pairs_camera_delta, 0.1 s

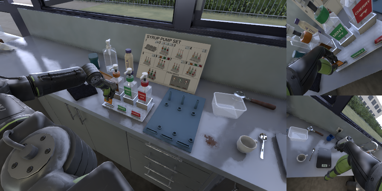R 493 17 291, 0 76 65, 74 -44 51, 96, tips 15 -12 123, 21 106 124, 4 106 125, -13 107 122, -28 104 102. L -187 16 762, -18 77 61, -44 50 -75, 0, tips 15 -39 123, 24 -52 125, 5 -53 125, -10 -43 56, -22 -42 51. Base. Head 48 41. Camera 575, 0 -76 -66

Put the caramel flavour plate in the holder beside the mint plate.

R: position x=+0 y=+0 z=+0 | L: position x=+1 y=+4 z=+2 rotation rx=-0.6 ry=-0.5 rz=+0.2 thumb thumb_x=+1 thumb_y=-18 thumb_z=-8 index index_x=-3 index_y=+9 index_z=-4 middle middle_x=+1 middle_y=+9 middle_z=-5 ring ring_x=+0 ring_y=+0 ring_z=+0 little little_x=+0 little_y=+0 little_z=+0 | base forward=+0 left=+0 turn_left=+0.0
